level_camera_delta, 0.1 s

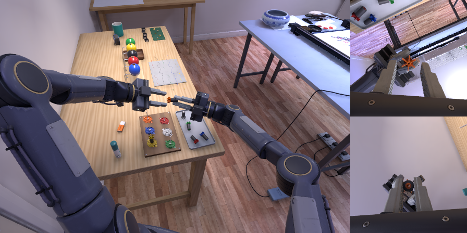R 5 525 584, -95 -10 28, -19 93 -30, 15. L -47 505 571, 82 47 31, -7 -46 88, 36. Camera 722, 0 73 69, 100 0 0

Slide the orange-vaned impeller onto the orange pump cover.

R500500500500500500485 L513507505501500500500
